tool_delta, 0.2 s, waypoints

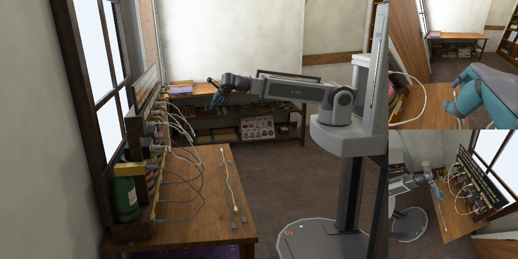R 66 426 1508, -53 82 24, 40 -1 91, 16, tips 15 23 122, 15 72 123, 6 37 87, -9 32 78, -18 32 70. Base. Camera 798, -3 34 94, 100 8 0

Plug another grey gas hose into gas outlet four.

R496500504499500501501t500500500i500500500m500500500r500499499l500500501 B500500500
